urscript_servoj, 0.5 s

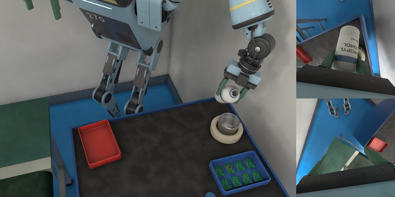R joints 158 6 -91 74 -51 103 -108, 432 14 1227, 0 0 -100, 0 100 0, 110. L joints 23 145 -68 104 15 50 110, 254 626 982, 28 -22 -94, -16 95 -27, 59. Torso joints 397. Camera 978 713 1699, -59 -33 -74, -49 87 0
servoj([2.7628, 0.1121, -1.5922, 1.2952, -0.8941, 1.8041, -1.8833]) # right
rq_move(0) # right
servoj([0.4060, 2.5319, -1.1844, 1.8174, 0.2551, 0.8652, 1.9191]) # left
rq_move(117) # left
set_torso([0.397])

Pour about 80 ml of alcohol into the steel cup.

servoj([2.7641, 0.1132, -1.5916, 1.2946, -0.8939, 1.8053, -1.8841]) # right
servoj([0.2489, 2.4676, -1.0802, 1.6713, 0.0800, 1.0992, 2.1747]) # left
rq_move(148) # left
